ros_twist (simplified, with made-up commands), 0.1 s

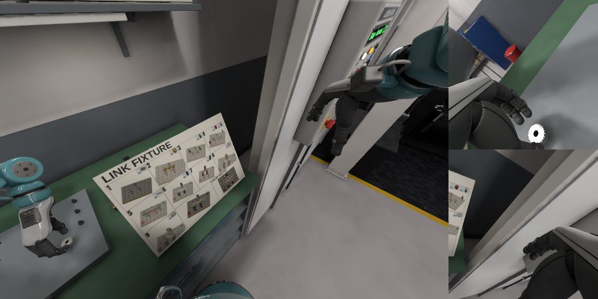R 405 -208 358, 0 0 -100, 100 0 0, 96, tips 15 -12 123, 21 106 124, 4 106 125. L 253 484 61, 0 0 -100, 85 53 0, 38, tips 16 -20 125, 24 -73 126, 6 -73 125. Base. Camera 134 2 556, 72 2 -69, 3 -100 0

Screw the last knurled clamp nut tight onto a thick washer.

right_twist: {linear: {x: 0.000, y: 0.000, z: 0.000}, angular: {x: 0.00, y: 0.00, z: 0.00}}
right_gripper: {position: 0.096}
right_thumb: {thumb_x: 0.000, thumb_y: 0.000, thumb_z: 0.000}
right_index: {index_x: 0.000, index_y: 0.000, index_z: 0.000}
right_middle: {middle_x: 0.000, middle_y: 0.000, middle_z: 0.000}
left_twist: {linear: {x: 0.000, y: 0.000, z: -0.011}, angular: {x: 0.00, y: 0.00, z: 0.00}}
left_gripper: {position: 0.037}
left_thumb: {thumb_x: -0.007, thumb_y: -0.013, thumb_z: -0.001}
left_index: {index_x: 0.000, index_y: 0.009, index_z: 0.000}
left_middle: {middle_x: 0.000, middle_y: 0.000, middle_z: 0.000}
cmd_vel: {linear: {x: 0.000, y: 0.000}, angular: {z: 0.00}}
